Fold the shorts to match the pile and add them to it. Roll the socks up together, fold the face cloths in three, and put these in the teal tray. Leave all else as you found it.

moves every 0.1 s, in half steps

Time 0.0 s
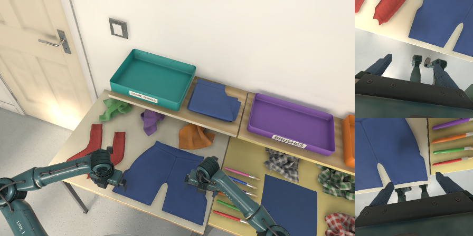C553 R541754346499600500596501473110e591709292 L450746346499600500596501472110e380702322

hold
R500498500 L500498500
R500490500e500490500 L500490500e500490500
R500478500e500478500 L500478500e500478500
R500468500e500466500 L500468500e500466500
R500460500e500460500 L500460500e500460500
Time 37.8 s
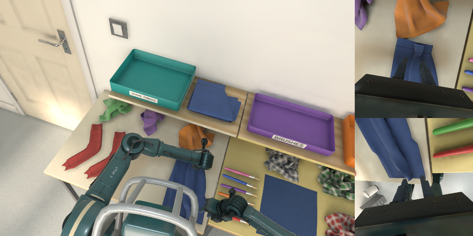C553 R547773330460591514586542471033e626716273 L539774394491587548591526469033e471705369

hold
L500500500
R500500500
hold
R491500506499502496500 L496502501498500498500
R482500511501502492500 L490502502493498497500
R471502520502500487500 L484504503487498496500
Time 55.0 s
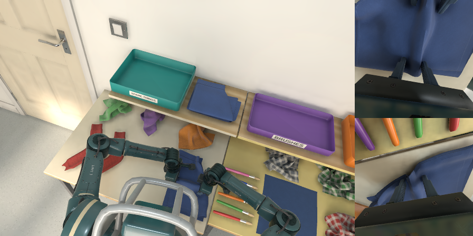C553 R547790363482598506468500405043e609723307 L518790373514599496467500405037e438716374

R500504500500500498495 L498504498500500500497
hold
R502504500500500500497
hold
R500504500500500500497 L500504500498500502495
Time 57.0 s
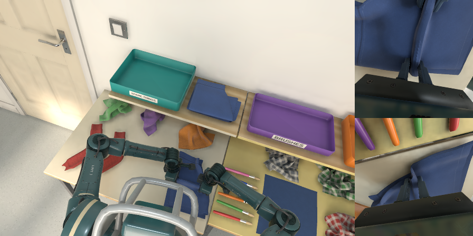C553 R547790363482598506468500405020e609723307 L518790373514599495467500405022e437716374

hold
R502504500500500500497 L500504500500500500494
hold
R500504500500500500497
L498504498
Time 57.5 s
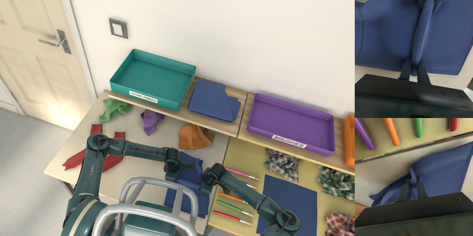C553 R547790363482598506468500405015e609723307 L518790373514599496467501406017e437716374

R500504500500500500496 L498504498500500502494
hold
hold
hold
R502504498500500500495 L498504500498500500495
hold
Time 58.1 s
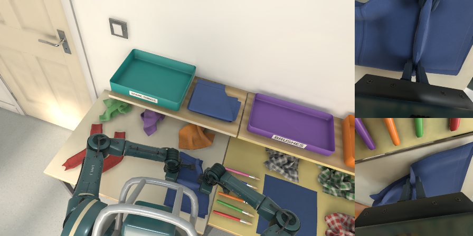C553 R547789363482598507468501405010e609723307 L518790373513599496467500406010e438716374

hold
hold
R500506498498500500495 L498504500500498500495
hold
R502506498
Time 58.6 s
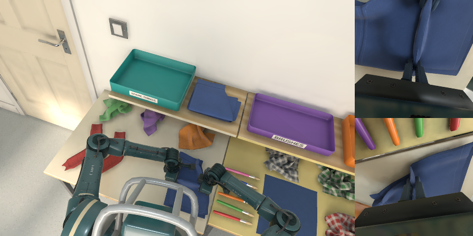C553 R547789363482598507468501405009e609723307 L518790373514599496468500405009e437716374

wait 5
R500504498 L498502500
R500496498e498490500 L498496500e502488500
R502484498e498478500 L500484500e502476500
R502474498e500468500 L500472500e502466500
R500464498e500462500 L500462500e502460500
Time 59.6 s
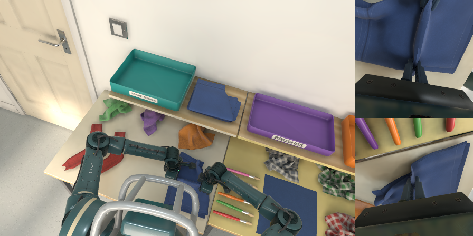C553 R547786363482598506468500405007e609719307 L518787373514599496468500405009e438712374

R500450500e500452500 L500450500e500452500
R500442500e502448500 L500442500e498448500
R500442500e502448500 L498442500e498448500
R500450502e500452500 L498450500e500452500
R500452502e500454500 L500454500e500454500
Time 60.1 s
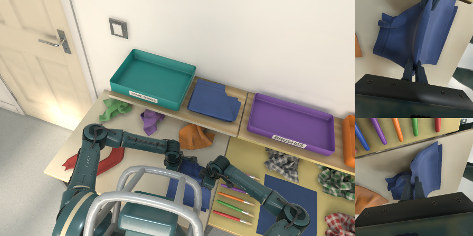C553 R547772363482598506468500405007e609706307 L517773373514599496468500405009e437699374

R500454500e500454500 L500456500e502456500
R500454500e500454500 L500454502e502454500
R502456500e500454500 L500454500e502454500
R500456500e500454500 L500456500e502454500
R500454500e500454500 L500454500e500454500
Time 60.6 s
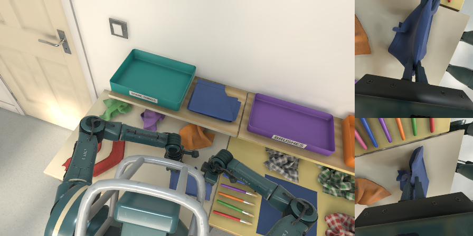C553 R547760363482598506468500405007e609694307 L518761373514599496468500405009e437687375

R500454500e500454500 L500454500e500454500
R500456500e500454500 L500456500e500456500
R500456500e500454500 L500456500e500456500
R500452500e500454500 L500454500e500454500
R500452500e500454500 L500452500e500454500
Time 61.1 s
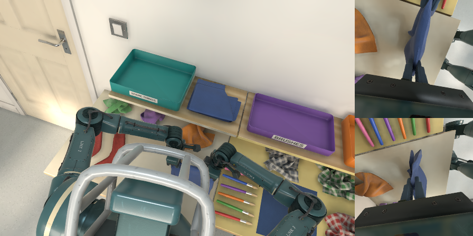C553 R547747363482598506468500405007e609682307 L518748373514599496468500405009e437674374

R500454500e500454500 L500454500e500454500
R502458500e500456500 L500458500e500456500
R500464500e500460500 L500464500e502458500
R500472500e498466500 L500472500e502466500
R500484500e498478500 L498482500e502478500
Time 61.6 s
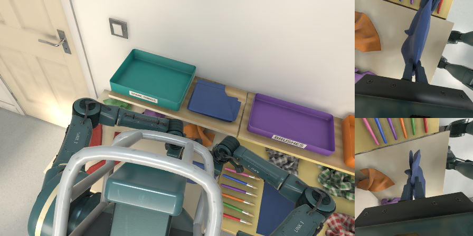C553 R547737363482598506468500405007e609670307 L518738373514599496468500405009e438663374

hold
hold
hold
hold
L500498500
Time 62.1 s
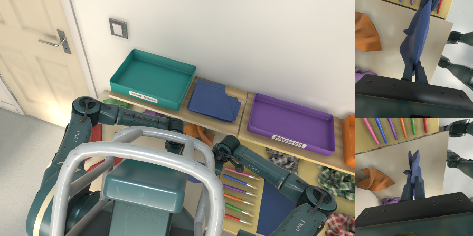C553 R547737363482598506468500405007e609670307 L517737373514599496468500405009e438662374

hold
hold
hold
hold
hold
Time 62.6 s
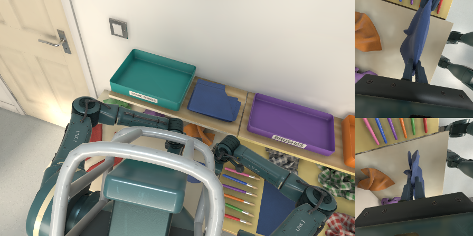C553 R547736363482598506468500405007e609669307 L517737373514599496468500405009e438662374

hold
hold
hold
hold
hold
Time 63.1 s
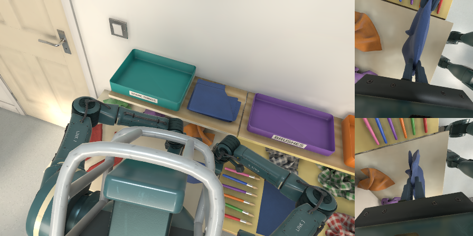C553 R547736363482598506468500405007e609669307 L518737373514599496468500405009e438662374

hold
hold
hold
hold
hold
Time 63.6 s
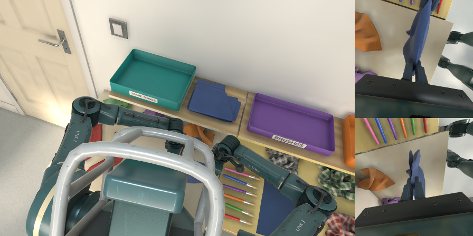C553 R547736363482598506468500405007e609669307 L518737373514599496468500405009e438662374

hold
hold
hold
hold
hold
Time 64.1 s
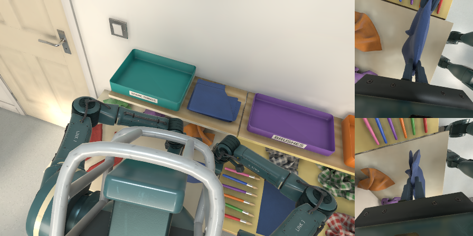C553 R547736363482598506468500405007e609669307 L518737373514599496468500405009e438662374

hold
hold
hold
hold
hold
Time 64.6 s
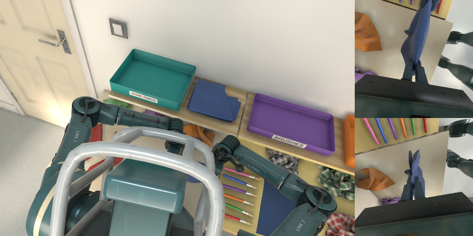C553 R547736363482598506468500405007e609669307 L517737373514599496468500405009e438662374

hold
hold
hold
hold
hold
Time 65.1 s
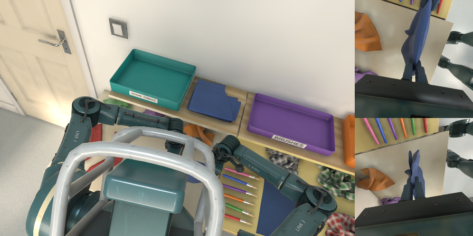C553 R547736363482598506468500405007e609669307 L517737373514599496468500405009e438662374

hold
hold
R500484502504502499500 L500486502504500499500
R503470504508502497500 L501470504506502499500
R503454506509500496500 L501454506510502498500
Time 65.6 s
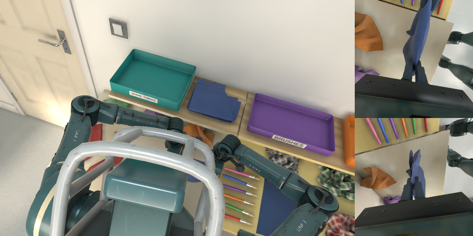C553 R547733363483598509467503406007e610668307 L518734373514599498467503405009e437661375

R503444506511500496500 L501444506511500496500
R504434509515500495500 L503434508515500495500
R504428509517500495500 L503428508515500495500
R504424509517500495500 L504426509515500495500
R504424509517500495500 L502426510518500497500
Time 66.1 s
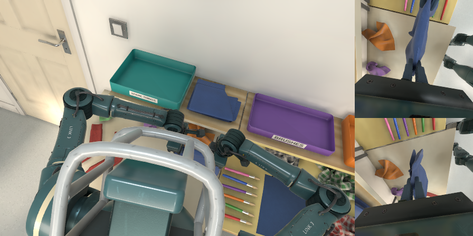C553 R548716365487597522468517407007e612660305 L519717375519598511468516407009e434652375

R504426509515500493500 L504426509517500495500e491454498
R504426509515500493500 L504424509517500495500e491450496
R504424511517500495500 L504424511515500495500
R507424515517500495500 L504426513517500495500
R508426519519500494500e500460498 L506426519519500494500
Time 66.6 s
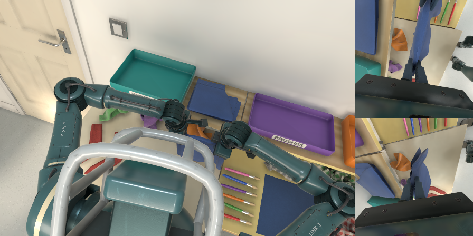C553 R550696368492593537469533411007e614652304 L520697379524594526469532411009e432640374

R509428525521500492500 L508428523521500494500
R512428530523500492500 L509428529523500494500
R512430534525500491500 L512430532525500493500
R513430538527502491500 L513430538527500491500
R514432540527500491500 L514432542527500491500
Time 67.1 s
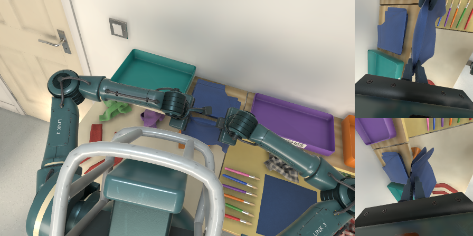C553 R553677377499583555472553420007e613644304 L523678387530584545472553420009e432632372

R514434544527500491500 L515434546527500491500
R517440550527500491500 L515438550527500491500
R519448558525500491500 L518448556525500491500
R521456561521500494500 L521456561521500492500e508488497
R522470565515500495500 L523468567517500495500e512494500
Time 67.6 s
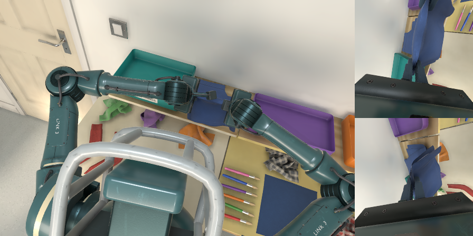C553 R557662391505569572477571434007e612640306 L528663401536570562477571433009e433628371

R523480569513500495500 L523478569513500495500e517502503
R523488571511500496500 L523488571511500496500e519508505
R525492571511500496500 L524490573511500496500e521510504
R525494571511500496500 L524492573511500496500e523508504
R523494571511500496500 L524494573509500496500
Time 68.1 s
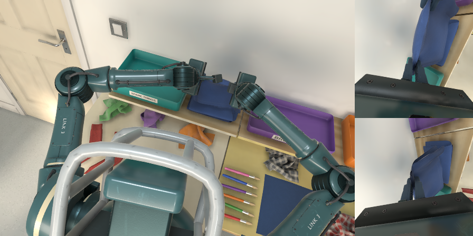C553 R564659410507561579480578441007e607641311 L534659420538561569479579442009e439629372

R523498571509500496500 L524498573509500496500
R525500571510500498500 L523500571509500496500
R525504569508500499500 L523504571508500497500
R523506569506500499500 L523506571506500497500
R523508569504500497500 L523508571
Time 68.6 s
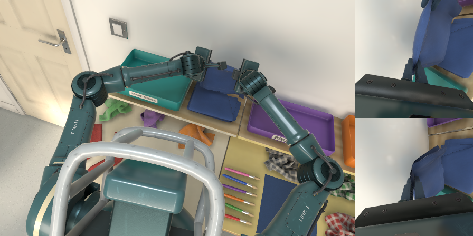C553 R570659428508555583482583447007e600643318 L541659439540556573481583447009e449634373

R523510569504500497500 L523510569504500499500
R522510563504500499500 L522510563504500497500
R520510555504500499500 L519508558504500497500
R514506544504500499500 L515506546504500499500
R510506533 L510506535504500499500
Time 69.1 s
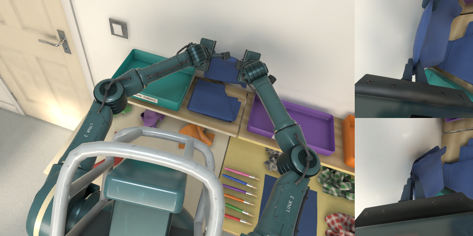C553 R576661444509553584483584449007e589645327 L546661455540553574482584449009e462639371

R507502517 L506504519
R503500506502500500500
hold
R500500500
hold
hold
